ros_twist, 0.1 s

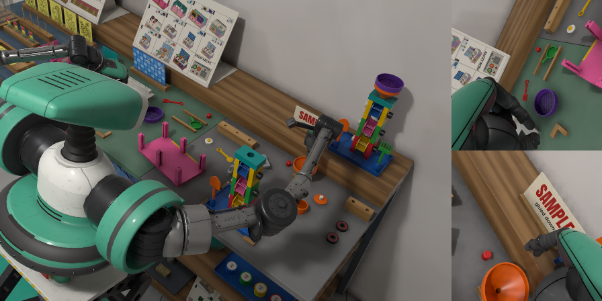R 728 -260 120, -2 0 -100, 87 49 -2, 95, tips 15 -8 124, 24 102 126, 7 102 125, -10 40 66, -22 39 60. L 440 318 198, 11 23 -97, -91 41 -1, 0, tips 15 -37 124, 16 -57 126, 6 -44 74, -10 -40 66, -21 -39 59. Base. Camera -325 -649 1079, 61 41 -67, 63 -77 10

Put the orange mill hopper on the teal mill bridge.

right_twist: {linear: {x: 0.003, y: 0.000, z: -0.009}, angular: {x: 0.00, y: 0.00, z: 0.00}}
right_gripper: {position: 0.096}
right_thumb: {thumb_x: 0.000, thumb_y: 0.000, thumb_z: 0.000}
right_index: {index_x: 0.000, index_y: 0.000, index_z: 0.000}
right_middle: {middle_x: 0.000, middle_y: 0.000, middle_z: 0.000}
right_ring: {ring_x: 0.000, ring_y: 0.000, ring_z: 0.000}
right_little: {little_x: 0.000, little_y: 0.000, little_z: 0.000}
left_twist: {linear: {x: 0.000, y: 0.000, z: 0.000}, angular: {x: 0.00, y: 0.00, z: 0.00}}
left_gripper: {position: 0.000}
left_thumb: {thumb_x: 0.000, thumb_y: 0.000, thumb_z: 0.000}
left_index: {index_x: 0.000, index_y: 0.000, index_z: 0.000}
left_middle: {middle_x: 0.000, middle_y: 0.000, middle_z: 0.000}
left_ring: {ring_x: 0.000, ring_y: 0.000, ring_z: 0.000}
left_little: {little_x: 0.000, little_y: 0.000, little_z: 0.000}
cmd_vel: {linear: {x: 0.000, y: 0.000}, angular: {z: 0.00}}
